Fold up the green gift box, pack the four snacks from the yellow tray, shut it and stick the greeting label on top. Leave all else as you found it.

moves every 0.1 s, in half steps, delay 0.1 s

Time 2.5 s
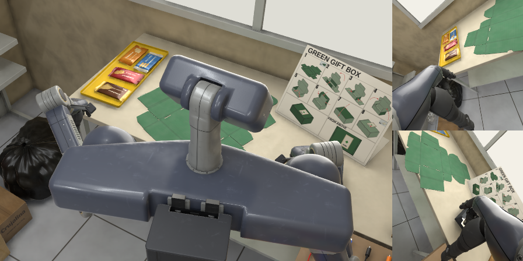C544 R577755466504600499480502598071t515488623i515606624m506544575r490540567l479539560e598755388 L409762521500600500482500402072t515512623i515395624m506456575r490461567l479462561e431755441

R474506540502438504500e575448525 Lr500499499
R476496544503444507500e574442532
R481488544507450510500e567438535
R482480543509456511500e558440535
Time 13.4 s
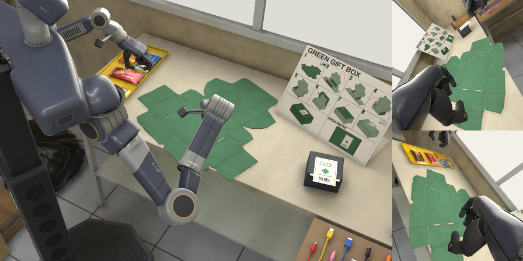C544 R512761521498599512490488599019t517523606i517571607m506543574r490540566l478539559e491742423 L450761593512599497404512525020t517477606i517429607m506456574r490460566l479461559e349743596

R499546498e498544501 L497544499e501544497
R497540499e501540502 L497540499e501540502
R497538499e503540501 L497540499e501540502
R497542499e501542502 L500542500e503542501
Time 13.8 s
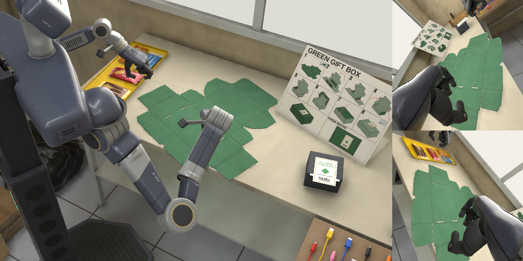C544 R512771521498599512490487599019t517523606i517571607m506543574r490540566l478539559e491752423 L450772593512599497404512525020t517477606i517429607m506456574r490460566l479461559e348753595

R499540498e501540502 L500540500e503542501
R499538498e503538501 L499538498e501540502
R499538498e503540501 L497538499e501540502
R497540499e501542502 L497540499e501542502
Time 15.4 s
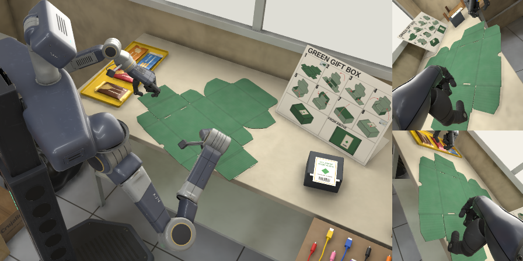C544 R512795521498599512490488599019t517523606i517571607m506543574r490540566l478539559e488773423 L461792591508600497404509525020t517477606i517429607m506456574r490460566l479461559e363768604

R503548497e482516499 L596518480503500505500e600480531
R502548495e484514499 L595518481503500505500e600478522
R505548496499502498500 L594520479504500505500e600480511
R505546496 L589526479503500503500e595486500
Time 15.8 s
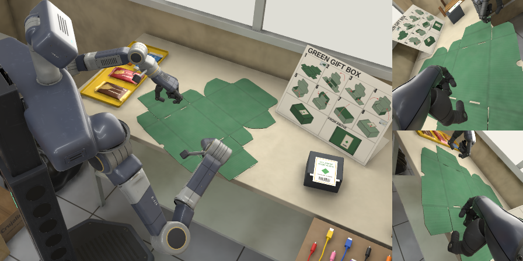C544 R514806520499599512491488599019t517523606i517571607m506543574r490540566l478539559e484777422 L482796587502600499404502526020t517477606i517429607m506456574r490460566l479461559e385764609

R501530497 L572542476501500502500
R497516499 L551558472501500502500
R497508499 L530564475
R497508499 L516560482
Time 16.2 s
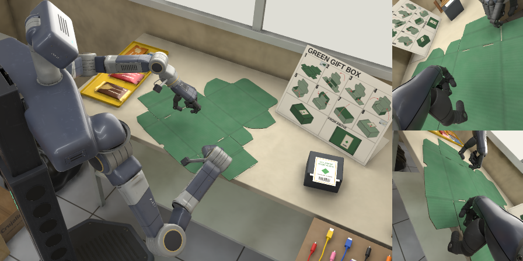C544 R515812520499599512492488599019t517523606i517571607m506543574r490540566l478539559e482779423 L497807582499600500404499527020t517477606i517429607m506456574r490460566l479461559e397766606

R498510501 L507548490
R498510501 L500534496
R498510501 L499528498
R498510501 L497534499i500500501e497508495
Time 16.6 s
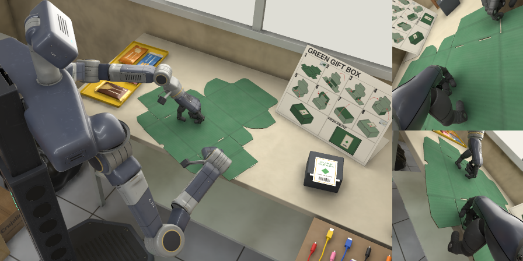C544 R514814520499599512492488599019t517523606i517571607m506543574r490540566l478539559e481779423 L498815581500600500403500526019t516477606i517429606m506456574r490460566l479461559e398769604

L497534499i500500502
Ri500500501 L497534499t500499501i500502501m500500499
Lt501494500i501506500m500500497r500499498l500500498
Lt501490499i501509498r500500497
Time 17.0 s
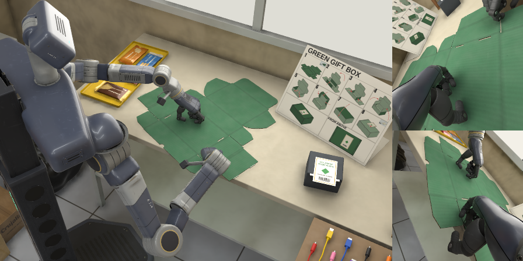C544 R514815520499599513492487599019t517523606i517571607m506543574r490540566l478539559e481780424 L498815581501600500403501526019t516477604i517429605m506456574r490460566l479461559e398768604

R501504502 Lt501490499i501509498m500500497r500500497l501500497
R496502506i500500502 Lt502492501i501506500m500500497r500500497
R491502513 Lt502497502i500501502m500500497r500500497l501499498
R486502517i499502502 Lt501500504i499498504m500500497r500500497l500500498
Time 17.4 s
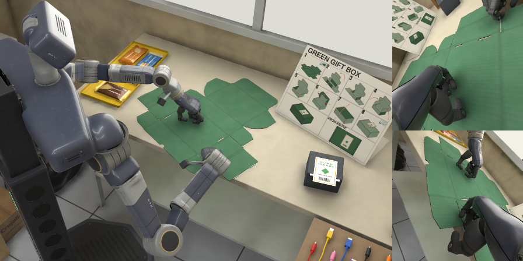C544 R514815520500599512492488599018t517523606i517570607m506543574r490540566l478539559e481780424 L499815581501600500403501526010t516471602i518436603m506456570r490460562l479461556e398769604

R486502517 Lt501502504i499496504m500500497r500500497l500500498
R489502514i499503502 Lt501504504i499495504m500500497l500500498
R491502513i499503502 Lt501505504r500499499l500499499
R491504513i499503502 Li499494504m500500501
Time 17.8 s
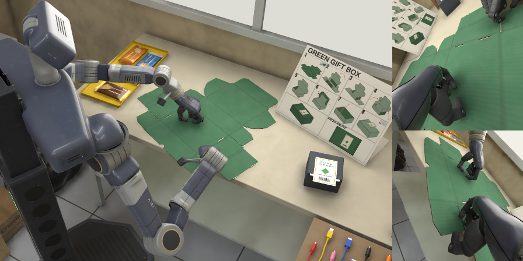C544 R512814522500599512492488599019t515522607i517570608m506543574r490540566l478539559e481780425 L499815581501600500403501526009t516471602i518437603m506456566r490460559l479460554e398769604

Rt503501499 Lt501505504m500500502r500499501l500500501
R492498512t503502499 Lm500500503r500500502l500501502
R492492512t504502499 Li499493504m500500503r500500503l500501503
R492484510t504503499i500503501 Lm500500503
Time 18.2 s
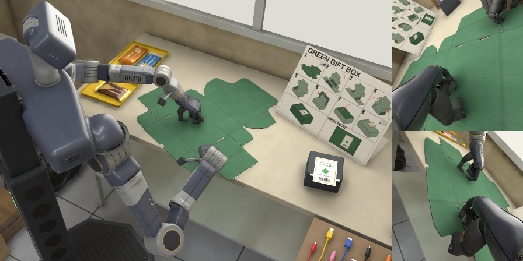C544 R512814523500599512492488599022t515520607i516572609m506543574r490540566l478539559e482780425 L499815580501600500403501526010t516472602i518437603m506456568r490459560l478460555e398769604

R492478510t504504498i500500499 Lm500500503r500500502l501500502
R491472513 Lt501505504r500500502
R487468515t504505498i500498499
R484464518t504506498i500499499 Lm500500501l500500501
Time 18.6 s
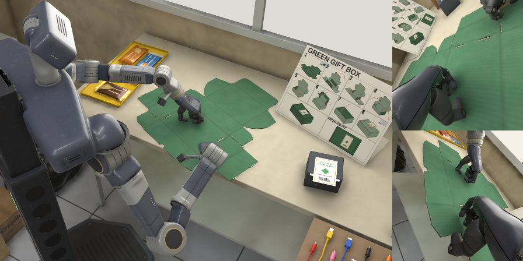C544 R511809523500599512492488599022t515520607i516572608m506543574r490540566l478539559e484779425 L499815580501600500403501526010t516472602i519437603m506456571r490459563l479460557e398769604

R481462522i500499499e522484505
R478464528t505506498e526484508 Li498493504
R475468531t504506499 Lr500500501
R472474535 Lm500500501
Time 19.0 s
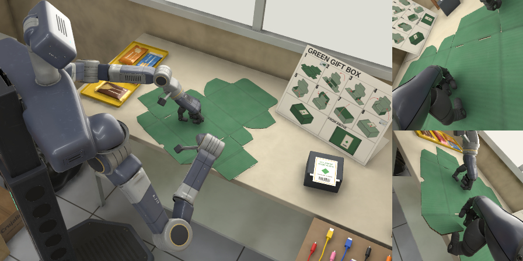C544 R508801527500599512492488599019t517523605i517571607m506543574r490540566l478539559e489775427 L499815580501600500403501526010t516472602i518436603m506457572r490459564l479461558e398769604

R472478535t502504500
R472484535t501502501
R471490538t500500501
R471496538
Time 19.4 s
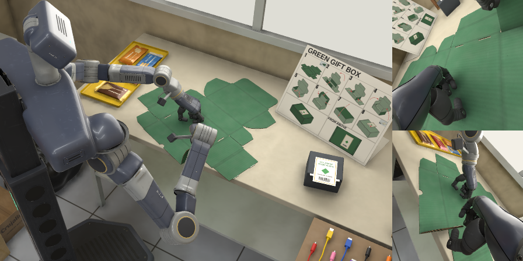C544 R502797534499599512491488599015t520527605i517571607m506543574r490540566l478539559e493775433 L499815580501600500404501526010t516472602i518436603m506457573r490459565l479460558e398769604

R472504535503500501500t499498501
R475514531510500502500
R479522525519500502500t498498500e464532494
R483532521525500502500t498498500e444542484
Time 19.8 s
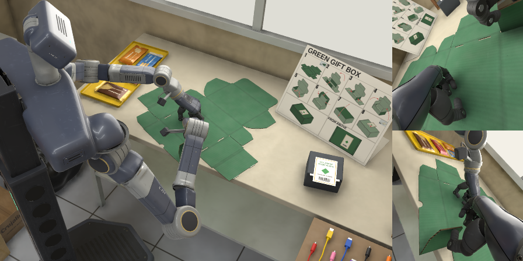C544 R496799542498599517492483598017t518525606i517571607m506543574r490540566l478539559e490779435 L499815580501600500404501526010t516472602i518436603m506457573r490459565l479460558e398769604

R484542518525500502500e433544484
R492546510515502500500t499499501
R500544500
R505538496497500499500t500499501
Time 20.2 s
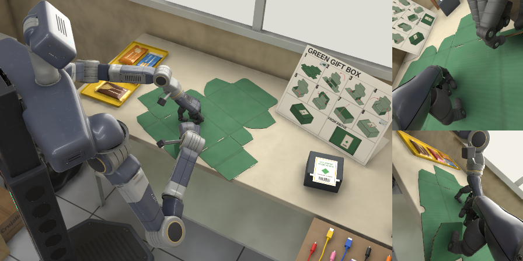C544 R493807545498595531492469595019t517523606i517571607m506543574r490540566l478539559e479786433 L499815580501600500404501526010t516472602i518436603m506457573r490459565l479460558e398769604

R506526495493500499500
R514492487491500500500
R525460473489500501500
R534448460485500500500t500499500
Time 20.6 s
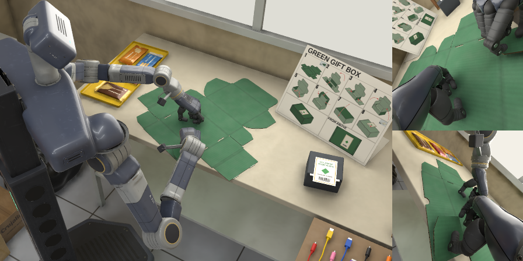C544 R496809542498597526492474596019t517523607i517571607m506543574r490540566l478539559e482783432 L499815580501600500404501526010t516472602i518436603m506457573r490459565l479460558e398769604

R541448455479500498500
R552448461484500499500
R564450471491500500500e547450492
R576458487494498501500e548452504
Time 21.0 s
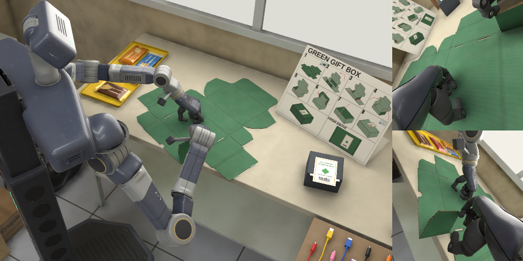C544 R506797533499599515492485599020t517522607i517571607m506543574r490540566l478539559e493773430 L499815580501600500404501526010t516472602i518436603m506457573r490459565l479460558e398769604

R587470506e550456523
R591486531498500501500e549464539
R592498546e545470554
R591504550e542470562
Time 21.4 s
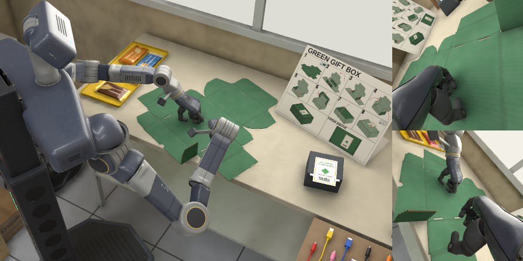C544 R525792536498599512492488599020t517522607i517571607m506543574r490540566l478539559e504765438 L499815580501600500404501526010t516472602i518436603m506457573r490459565l479460558e398769604

R591506550e537470567
R590508553e533468573
R588512552
R581532547
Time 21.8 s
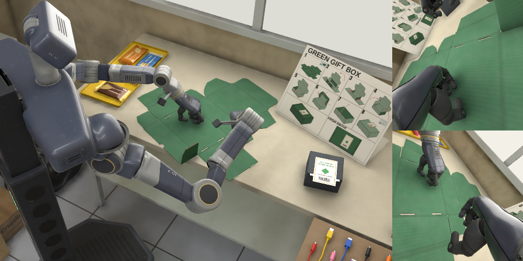C544 R544793547498599512492488599020t517522607i517571607m506543574r490540566l478539559e511757455 L499815580501600500404501526010t516472602i518436603m506457573r490459565l479460558e398769604

R568556537
R545580526
R525590515
R510570507
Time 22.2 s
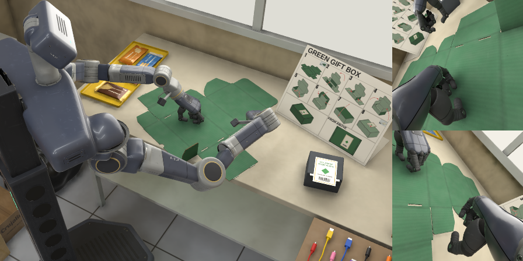C544 R557805555498599512492488599020t517522607i517571607m506543574r490540566l478539559e510758469 L499815580501600500404501526010t516472602i518436603m506457573r490459565l479460558e398769604

R503538501
R500524500
R498520501
R498514501
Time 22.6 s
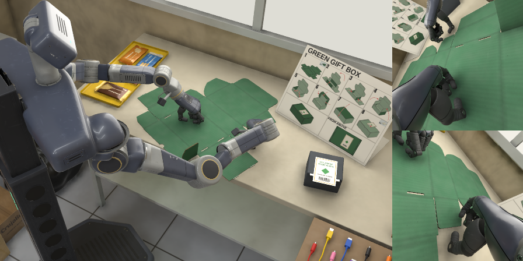C544 R557814555499599512492488599020t517522607i517571607m506543574r490540566l478539559e509760471 L499815580501600500404501526010t516472602i518436603m506457573r490459565l479460558e398769604

R500508500
Rt500501500
hold
R500500500t500500501
R500468500e509484487
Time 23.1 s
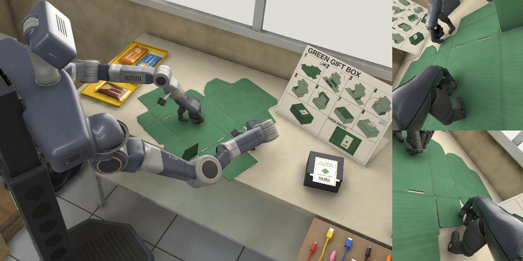C544 R557814555499599512492488599019t517523606i517571607m506543574r490540566l478539559e509760471 L499815580501600500404501526010t516472602i518436603m506457573r490459565l479460558e398769604

R500430500
R500410500
R495410498
R478422486
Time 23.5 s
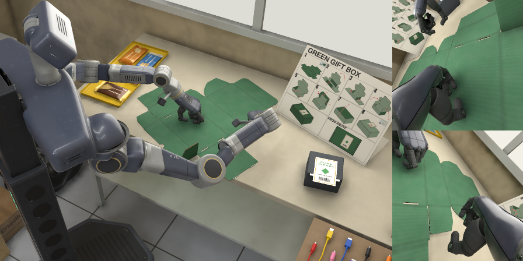C544 R557797555499599512492488599019t517523607i517571607m506543574r490540566l478539559e512754466 L499815580501600500404501526011t516472602i518436603m506457573r490459565l479460558e398769604

R457438474e504494441
R434466458e493512422
R419488449e480530417
R411500446e470538419
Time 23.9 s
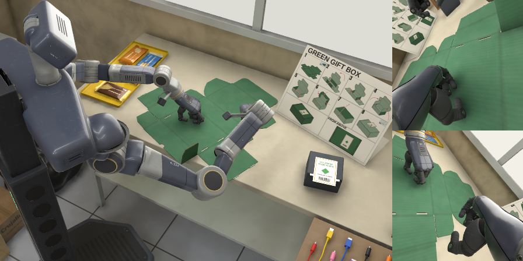C544 R544788546500599512492488599019t517523607i517571607m506543574r490540566l478539559e511757450 L499815580501600500404501526011t516472602i518436603m506457573r490459565l479460558e398769604

R411502446e466534425
R411502446e462532432
R413502445e457532436
R413502445e453530440
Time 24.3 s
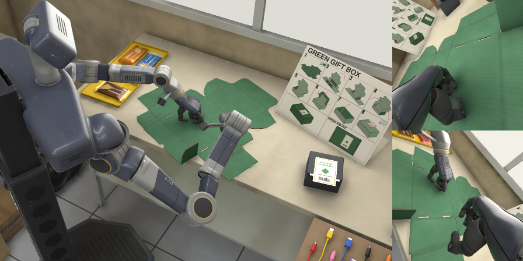C544 R525788534500599512492488599019t517523607i517571607m506543574r490540566l478539559e502764434 L499815580501600500404501526011t516472602i518436603m506457573r490459565l479460558e398769604

R417508448e449530446
R435534464e449536462
R457558482e452540478
R479552497
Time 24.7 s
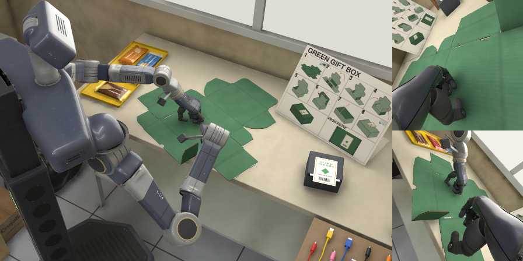C544 R510794525499599512492488599019t517523607i517571607m506543574r490540566l478539559e491772425 L499815580501600500404501526010t516472602i518436603m506457573r490459565l479460558e398769604

R492532502
R498522501
R501518502
R501512502
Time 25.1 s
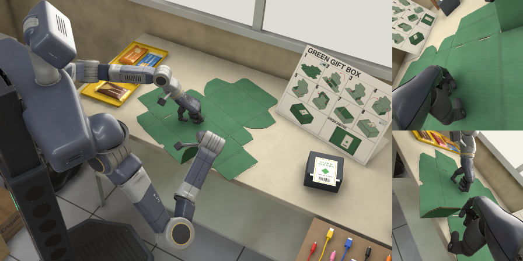C544 R509800525499599512492488599019t517523607i517571607m506543574r490540566l478539559e488775425 L499815580501600500404501526011t516472602i518436603m506457573r490459565l479460558e398769604

R501504502
hold
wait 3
R502502504
hold
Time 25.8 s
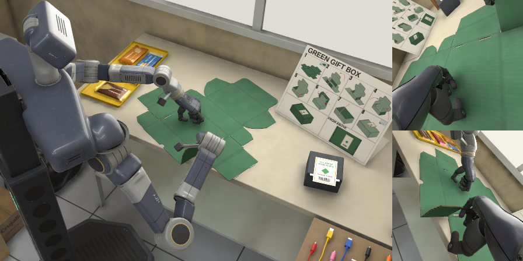C544 R509801526499599512492488599019t517523607i517571607m506543574r490540566l478539559e488775426 L499815580501600500404501526011t516472602i518436603m506457573r490459565l479460558e398769604

hold
hold
R496500506
R491500513
R488498517
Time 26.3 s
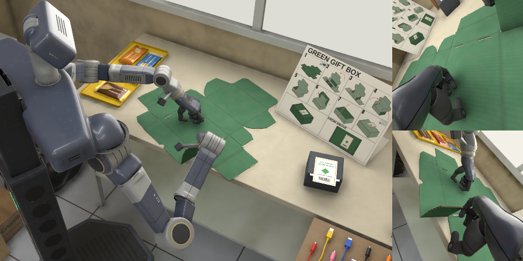C544 R509801527499599512492488599019t517523607i517571607m506543574r490540566l478539559e489775426 L499815580501600500404501526011t516472602i518436603m506457573r490459565l479460558e398769604

R486496517
R481488526
R474480534
R473484537
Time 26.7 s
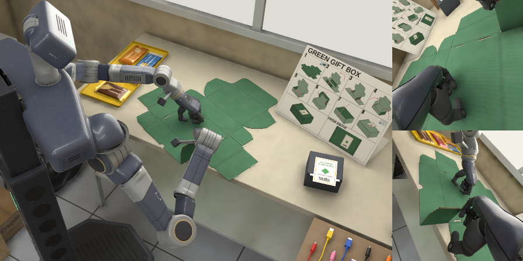C544 R505799531499599512492488599019t517523607i517571607m506543574r490540566l478539559e492775430 L499815580501600500404501526011t516472602i518436603m506457573r490459565l479460558e398769604

R472492535e519494522
R474500534
R475506531502500499500
R476514529511500499500
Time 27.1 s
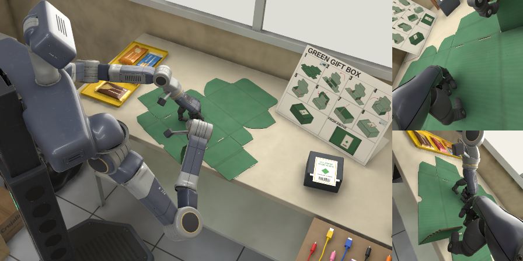C544 R499797539499599512492488599019t517522607i517571607m506543574r490540566l478539559e495774435 L499815580501600500404501526011t516472602i518436603m506457573r490459565l479460558e398769604

R479522525519500502500
R481532522525500502500
R486540517525500502500t500500499
R493544510516500501500
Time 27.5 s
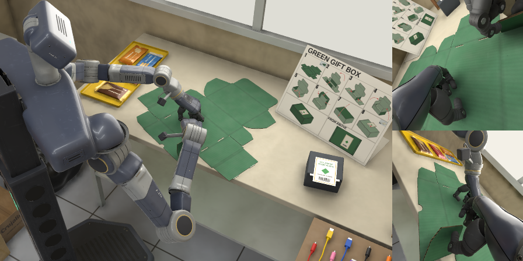C544 R494803544498596526492474596019t517522607i517571607m506543574r490540566l478539559e483784434 L499815580501600500404501526010t516472602i518436603m506457573r490459565l479460558e398769604

R500546500
R503538497497500499500
R506524495493500499500
R514492487491500500500t500500501e526482495
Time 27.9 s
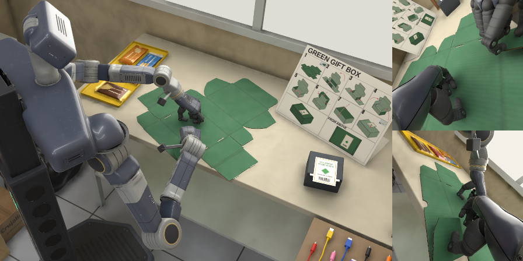C544 R494811544498596529492471595019t517523606i517571607m506543574r490540566l478539559e479786433 L499815580501600500404501526010t516472602i518436603m506457573r490459565l479460558e398769604

R525460473489500501500
R533448461484500499500
R541448455479500498500
R554450460485500500500
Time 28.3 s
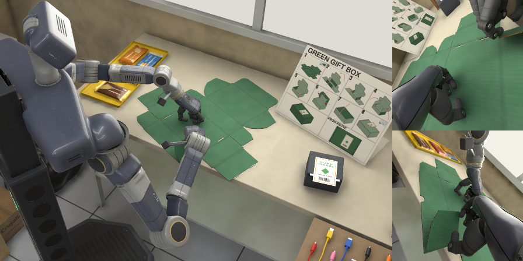C544 R500803537499598519492481598019t517523607i517571607m506543574r490540566l478539559e489777430 L499815580501600500404501526011t516472602i518436603m506457573r490459565l479460558e398769604

R565450470491500500500
R576458489494500501500
R585470507496500500500e549454521
R590486529e548460537
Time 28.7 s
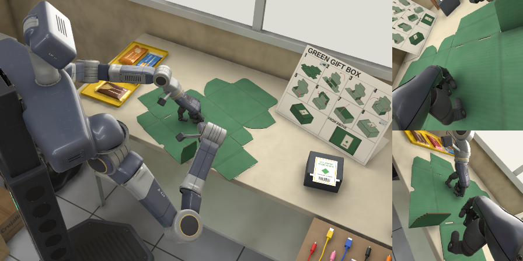C544 R515793532499599513492487599019t517523607i517571607m506543574r490540566l478539559e499768432 L499815580501600500404501526011t516472602i518436603m506457573r490459565l479460558e398769604

R591498544e545468554
R590504553e541472565
R592506552e536472569
R592506552e532470574
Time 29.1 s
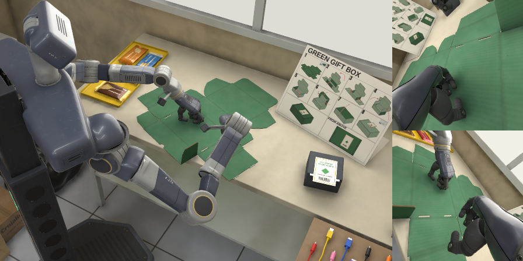C544 R535792542499599512492488599019t517523607i517571607m506543574r490540566l478539559e508761446 L499815580501600500404501526011t516472602i518436603m506457573r490459565l479460558e398769604

R590512551e527468578
R578532546
R566556538
R545580526
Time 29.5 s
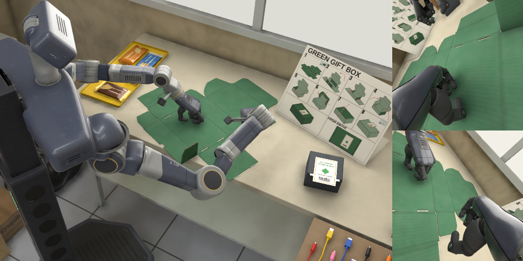C544 R553797552498599512491488599019t517523607i517571607m506543574r490540566l478539559e512756463 L499815580501600500404501526011t516472602i518436603m506457573r490459565l479460558e398769604

R525590515
R509570505
R503540501
R500524500
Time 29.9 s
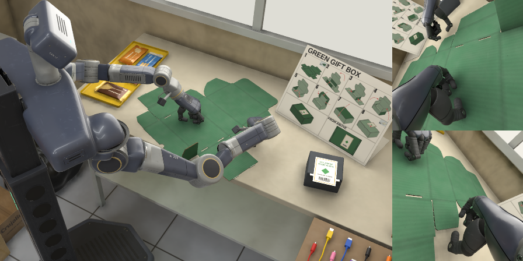C544 R558812555499599512492488599019t517523607i517571607m506543574r490540566l478539559e509759470 L499815580501600500404501526011t516472602i518436603m506457573r490459565l479460558e398769604

R499520503
R499512503
hold
hold
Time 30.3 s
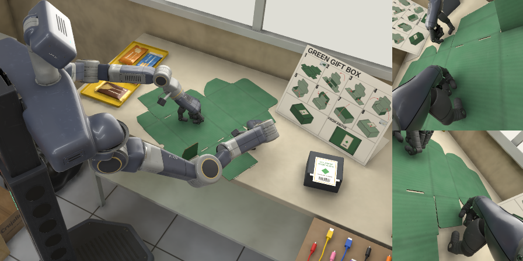C544 R558814556500599512492488599019t517523606i517571607m506543574r490540566l478539559e509760471 L499815580501600500404501526011t516472602i518435603m506457573r490459565l479460558e398769604

R500470500
R500430500e517472479
R500408500
R496412495
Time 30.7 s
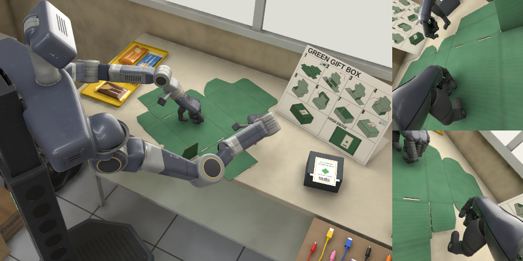C544 R558802556500599512492488599019t517523607i517571607m506543574r490540566l478539559e512755468 L499815580501600500404501526011t516472602i518435603m506457573r490459565l479460558e398769604

R478422486
R456438472
R432466458e493514422
R418490450e480526414
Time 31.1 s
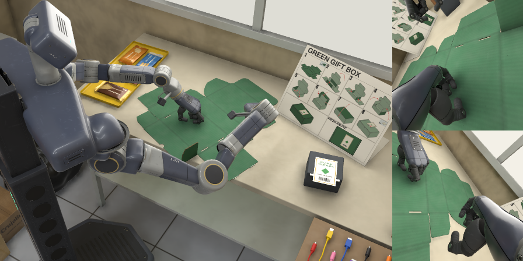C544 R549788550500599512492488599019t517523607i517571607m506543574r490540566l478539559e512755455 L499815580501600500404501526011t516472602i518435603m506457573r490459565l479460558e398769604

R411500446e471534418
R411502446e466534425
R411502446e464532431
R413502445e459530435
